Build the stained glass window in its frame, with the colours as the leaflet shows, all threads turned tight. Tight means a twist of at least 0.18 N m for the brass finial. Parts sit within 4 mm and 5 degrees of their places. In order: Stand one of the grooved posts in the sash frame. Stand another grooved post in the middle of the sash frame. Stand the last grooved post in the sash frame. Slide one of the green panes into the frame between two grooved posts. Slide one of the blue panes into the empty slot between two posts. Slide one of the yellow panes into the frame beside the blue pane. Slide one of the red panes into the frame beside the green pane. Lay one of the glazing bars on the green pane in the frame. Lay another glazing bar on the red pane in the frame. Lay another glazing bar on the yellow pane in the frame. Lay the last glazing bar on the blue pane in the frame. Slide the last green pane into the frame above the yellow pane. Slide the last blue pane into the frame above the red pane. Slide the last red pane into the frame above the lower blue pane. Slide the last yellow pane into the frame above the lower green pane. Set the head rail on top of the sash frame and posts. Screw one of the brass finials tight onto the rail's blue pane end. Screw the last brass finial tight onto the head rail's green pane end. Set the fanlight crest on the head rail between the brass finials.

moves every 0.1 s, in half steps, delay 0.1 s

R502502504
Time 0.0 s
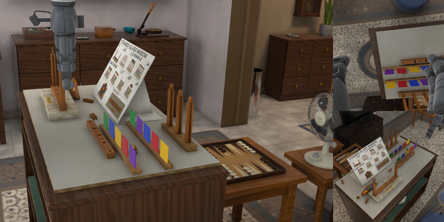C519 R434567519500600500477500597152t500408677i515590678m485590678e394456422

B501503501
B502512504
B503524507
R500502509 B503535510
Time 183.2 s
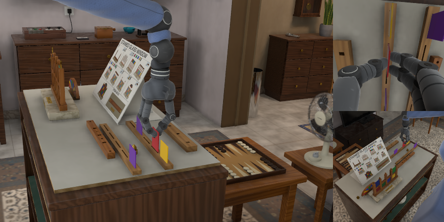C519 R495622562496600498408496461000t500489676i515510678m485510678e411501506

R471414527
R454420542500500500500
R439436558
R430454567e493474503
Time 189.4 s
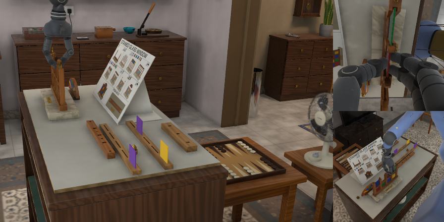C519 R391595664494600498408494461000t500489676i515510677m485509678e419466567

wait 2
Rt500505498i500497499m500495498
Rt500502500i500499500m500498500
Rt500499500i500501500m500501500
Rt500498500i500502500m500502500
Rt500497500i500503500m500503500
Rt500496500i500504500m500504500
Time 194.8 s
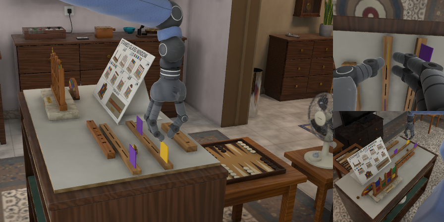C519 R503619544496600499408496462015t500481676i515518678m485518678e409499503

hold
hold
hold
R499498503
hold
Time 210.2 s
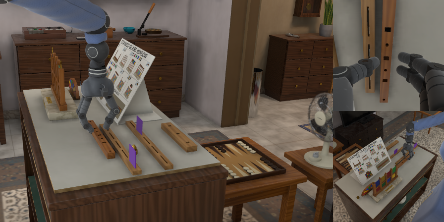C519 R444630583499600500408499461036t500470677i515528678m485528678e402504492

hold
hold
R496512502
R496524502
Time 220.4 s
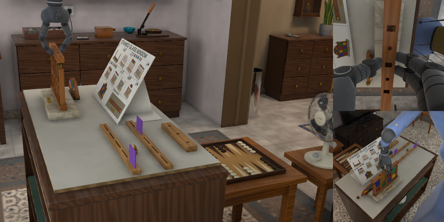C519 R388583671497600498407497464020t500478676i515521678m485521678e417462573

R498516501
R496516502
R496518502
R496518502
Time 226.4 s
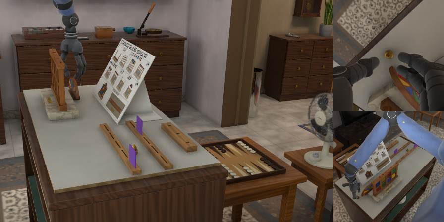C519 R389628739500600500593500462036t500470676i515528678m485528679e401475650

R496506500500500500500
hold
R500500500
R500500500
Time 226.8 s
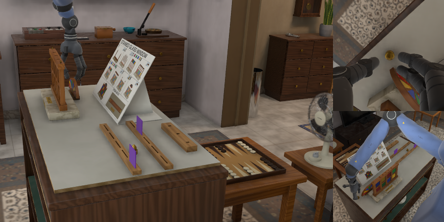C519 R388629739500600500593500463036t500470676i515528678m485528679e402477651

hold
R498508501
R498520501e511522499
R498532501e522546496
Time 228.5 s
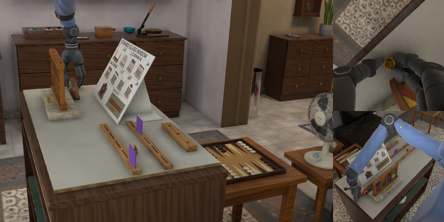C519 R389640739500600500592500462020t500478677i515520678m485520679e406489652

Rt500501499i500494500m500499499
Rt500503499i500499500m500497499
Rt500506497i500497498m500493498
Rt500511496i500495497m500491497
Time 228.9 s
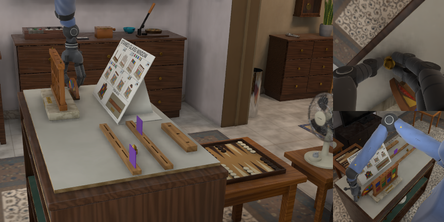C519 R389640739500600500592500462016t500479677i515516679m485519679e406489652

Rt500513496i500493497m500490497
Rt500512496
Rt500511496
Rm500490496
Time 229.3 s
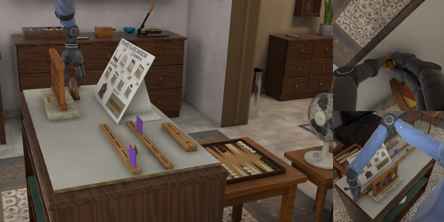C519 R389640740500600500592500462013t500481677i515515678m485518679e406489652

hold
hold
R498486501
R501468502
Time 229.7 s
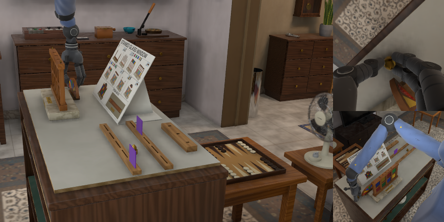C519 R389640740500600500592500462013t500481677i515515678m485518679e406489652

R515450504500498500500
R532438507500496500500
R547426506500492500500
R549420501500490500500
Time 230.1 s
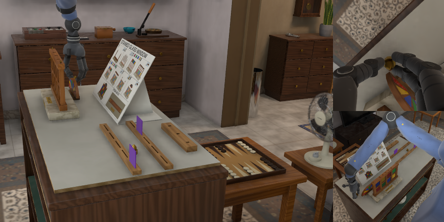C519 R393630740500600500593500463013t500481677i515515678m485518679e406482649

R522416481500490500500
R487416460499492498500
R465418446499492498500
R458422440498492501500e488428443
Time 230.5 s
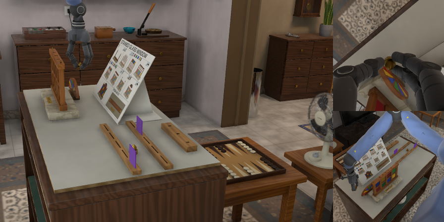C519 R398612736500600501595500470013t500481677i515515678m485518679e404469640

R453424440498490501500
R454426442498490501500
R454426442498492501500
R454424442498492501500
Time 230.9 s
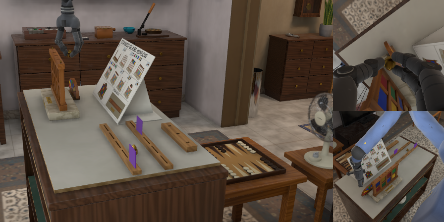C519 R389594723501600501597500477013t500481677i515515678m485518679e401453626

R454424442498492501500
R454430442498492501500
R457456447496492502500
R464488457496492502500e492480466
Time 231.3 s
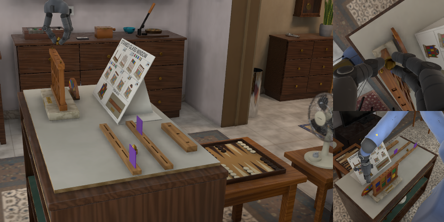C519 R380578710501600501598499482013t500481677i515515678m485518679e398441612

R480514476e500498487
R492526493498498501500e507510501
R496520500e506508504
Re504502498
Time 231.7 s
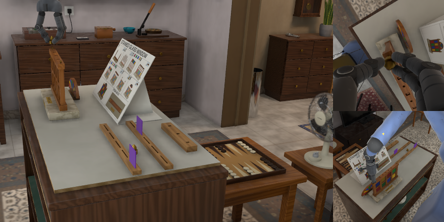C519 R375578704501600500599499486013t500481677i515515678m485518679e397440608

hold
hold
hold
hold
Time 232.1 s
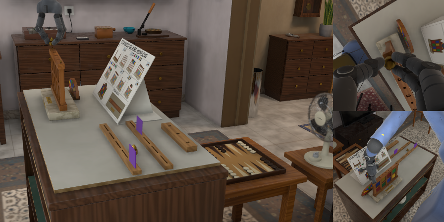C519 R375579704500600500599500486013t500481677i515515678m485518679e398440608

R498506505498500501500
R497508508
R496506506
R497504504500498500500
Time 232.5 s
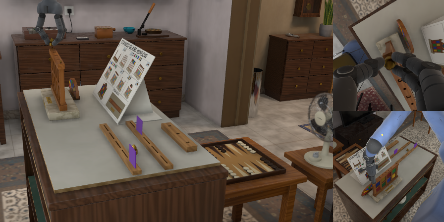C519 R375580704500600499599500486013t500481677i515515678m485518679e398441610

R498506501
R498508501500500500500
R496512502
R496512502
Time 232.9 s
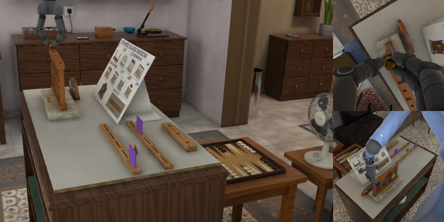C519 R375581705499600499599500487013t500481677i515515678m485518679e398442610

R496508502
hold
hold
hold
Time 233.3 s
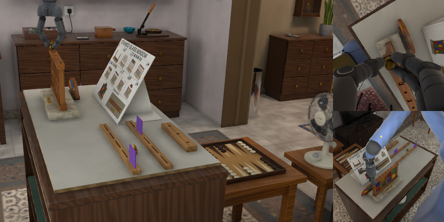C519 R375583704499600499599500487013t500481677i515514677m485519678e399442611

R497500504500522500500
R499500503500548500500
R500502504500572500500e516516492
R499500503500590500500
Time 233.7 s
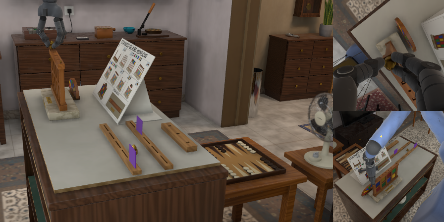C519 R375583704499600499595501470013t500481677i515514677m485519678e400444610

R499500503499598498500
R501502502499600498500e521524492
R501500502500598500500
R500500500500596500500
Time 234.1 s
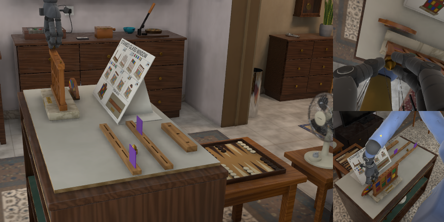C519 R376583705499600499553500415013t500481677i515514677m485519679e405449609

R500500500500596500500e516522492
R498500501499596498500
R497500499499594498500
R497502499500594500500e514520493
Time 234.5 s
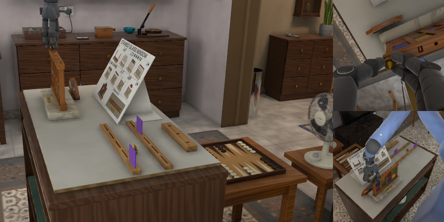C519 R376583704499600500483500401013t500482677i515514677m485519679e409454608

R497500499500594500500
R496500500500594500500
R496502500500594500500
R496500500499594498500e510518497
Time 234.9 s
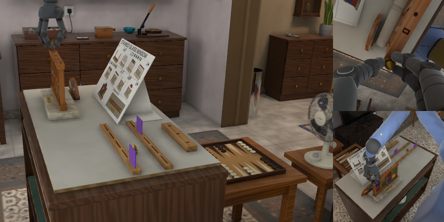C519 R376583704499600500423500437013t500481677i515514677m485519679e412460607

R494500501499594498500
R495500503500594500500m500488496e510518497
R495500503500594500500
R495502503500594500500e511518499
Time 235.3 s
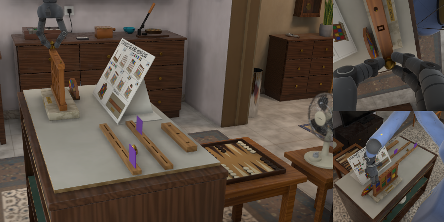C519 R376583703500600500400500503013t500481677i515514677m485518678e415464606

R495500503500594500500
R495500503500594500500
R495502504500594500500e508518498
R495500504500594500500
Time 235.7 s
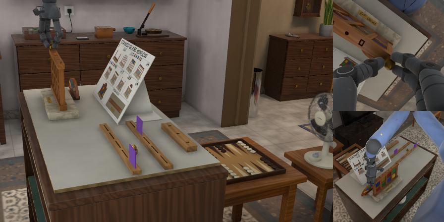C519 R375583703500600500427500568013t500481677i515514677m485518678e417469607

R495500504500594500500
R497502504500594500500t500508497i500497499m500492497e508516498
R498500505499592498500t500503499i500499500m500497499e491480500
R498500505499588498500t500499500i500501500m500501500e487472500
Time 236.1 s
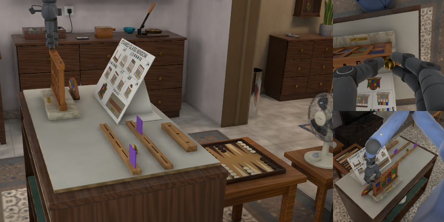C519 R375583703500600499489501599013t500481677i515514677m485518678e419473607

R497500504500578500500t500498500i500502500m500502500e487470495
R497502504502564499500t500498500i500504500m500504500e484466494
R498502501502526499500t500497500i500505500m500505500
R500502500500480500500t500496499i500507500
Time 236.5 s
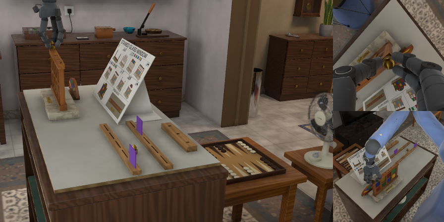C519 R375583704500600499546501589019t500477677i515516677m485520679e415466608

R502502499500442500500t500497499e494484492
R500502500500420500500t500499499i500504500
R497502499500408500500t500501500e490478494
R498502501500406500500
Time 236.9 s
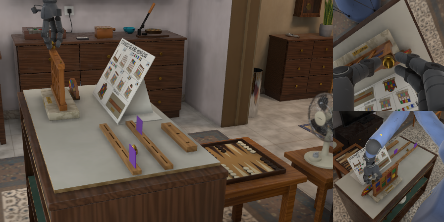C519 R375583704500600499512501599027t500474677i515522678m485524679e414463607

R499500503500406500500e487476495
R499500503500406500500
R499500503500406500500e486476498
R498500501500410500500e495488498
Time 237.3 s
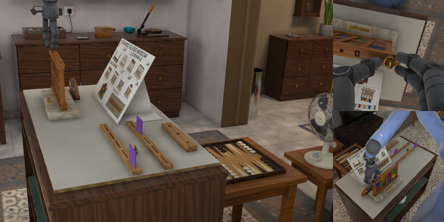C519 R376583704500600500444500583026t500475677i515523678m485524679e411458607

R496502502500412500500
R497502504500412500500
R497502504500410500500
R497500504500408500500e485478501
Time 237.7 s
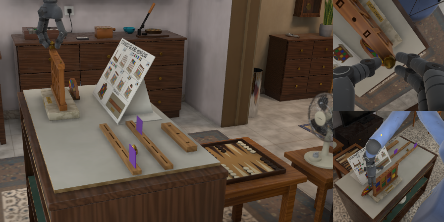C519 R376583704500600500404500529026t500475677i515523678m485524679e410456608

R497500504500404500500
R496500502500402500500e481474502
R496502502500402500500
R497500504500402500500e479474501
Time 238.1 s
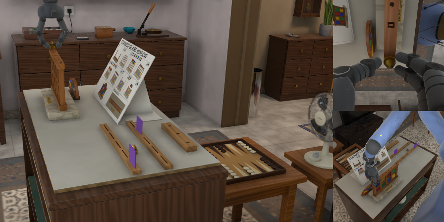C519 R376583704499600500409499458026t500475677i515523678m485524679e406451609

R495500504500402500500
R495500503500402500500e479474503
R494502501500402500500
R496502500500402500500e479474501
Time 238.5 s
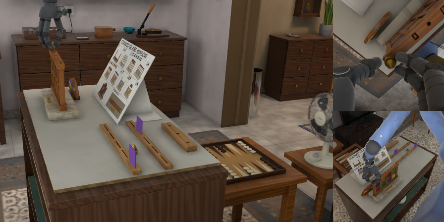C519 R376583705500600499462499407026t500475677i515523678m485524679e401445610

R496500502502402499500
R495500503503402501500e478472500
R496502500500402500500
R496502500500402500500
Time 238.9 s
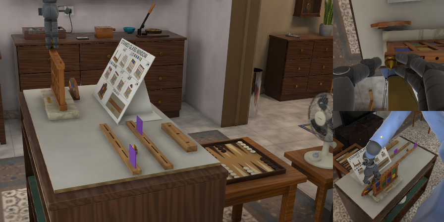C519 R375583705500600500535500406026t500475677i515523678m485524679e396440611

R496502500500402500500e475476503
R496500500500402500500
R495500498500404500500
R497500499500404500500e472476502
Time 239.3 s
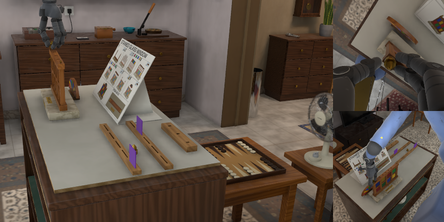C519 R375583704500600499589500455026t500475677i515523678m485524679e391434613

R497502499500402500500
R498500501500408500500t500505500i500496501m500494500e472476507
R498500501500426500500
R498500501500450500500t500505500i500496500m500493499
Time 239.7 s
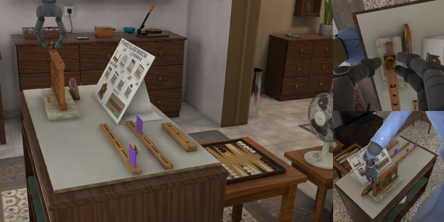C519 R375583704500600499597500526025t500476677i515523678m485523679e384429615

R498502501500476500500t500502500i500494500m500498499
Rt500500499i500494500
R496502502i500495500
R496502502500500500500i500494500
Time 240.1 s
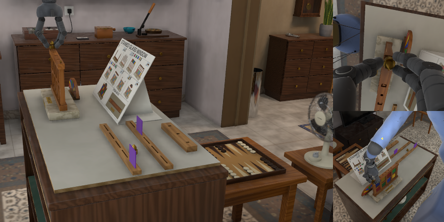C519 R375583704500600500588500548017t500478677i515516678m485520678e383428616

R496502502500508500500t500502499i500498499m500498499
R496500502500530500500t500507498i500496498m500495498
R496500502500554500500t500510497i500494497m500492498e514510493
R496502502500578500500t500510497i500493497m500490497
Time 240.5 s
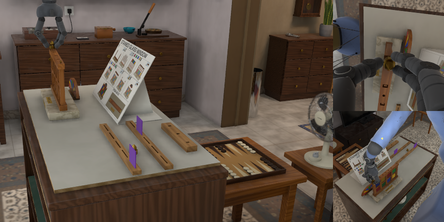C519 R375583704500600500592500539016t500479676i515514678m485520678e384429615

R496500502500592500500t500510497i500492497m500489496
R496500502500598500500t500510496i500491496m500487495e526522490
R496502502500598500500t500511496
R496500502499598498500
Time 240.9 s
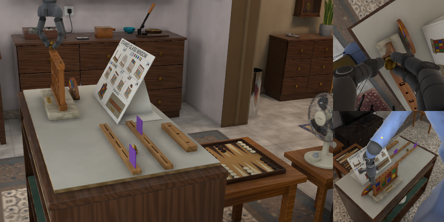C519 R375583704499600500597501474013t500481676i515513678m485520678e389433613

R496500500498598501500e525524492
R494502501500598500500
R494500501500598500500
R494500501500598500500e522524494
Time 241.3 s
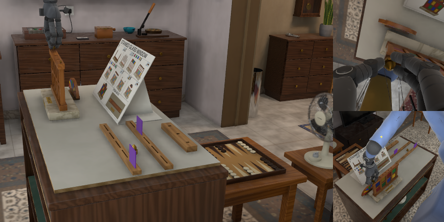C519 R376583705500600500553500415013t500481676i515513678m485520678e395438611

R495502503498598501500
R495500503498598501500
R495500503500598500500e521524492
R493500503499598498500
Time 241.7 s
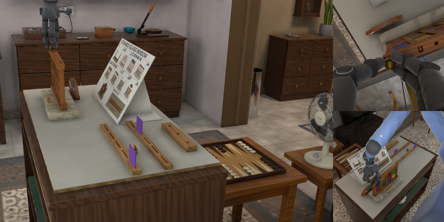C519 R376583704499600500482500402013t500481676i515513678m485520678e401444610

R493500503499598498500
R493500503500598500500e521524492
R495500504500598500500e518522491
R494500505500600500500
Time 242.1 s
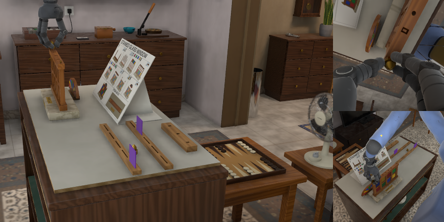C519 R376583704500600500420500440013t500481676i515513678m485520678e405449609

R494500505500598500500e519524493
R496500506500594500500e515520495
R496500506500594500500
R496500506500594500500e516522492
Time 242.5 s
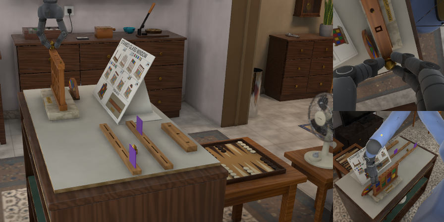C519 R376583703500600499400500510013t500481676i515513678m485519678e409455608

R496500506500594500500
R496500506502594499500e514520493
R498500505502594499500
R498500505500594500500e513520494
